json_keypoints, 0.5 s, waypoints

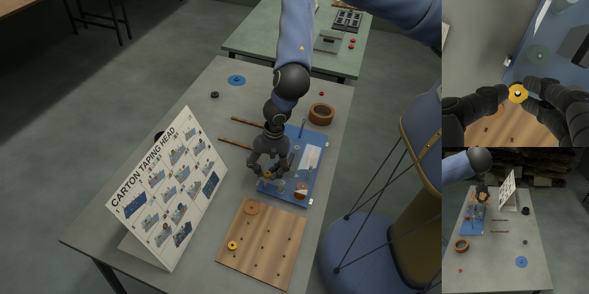R 658 101 103, 0 0 -100, -100 -7 0, 16, tips 0 -20 176, 15 18 178, -15 19 178. Base. Camera 760 756 903, 5 -69 -73, -100 -8 0
{"arm": {"points": [658.3, 100.8, 222.9, 675.9, 101.9, 102.9, 640.1, 99.6, 103.0], "thumb": [0.0, -19.7, 176.0], "index": [15.2, 18.2, 177.9], "middle": [-15.2, 19.0, 177.8]}, "base": [0.0, 0.0, 0.000]}

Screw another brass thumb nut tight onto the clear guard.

{"arm": {"points": [658.3, 99.5, 221.4, 665.3, 91.4, 101.4, 651.6, 107.3, 101.4], "thumb": [0.0, -8.7, 171.8], "index": [15.2, 8.7, 174.8], "middle": [-15.2, 7.5, 173.8]}}
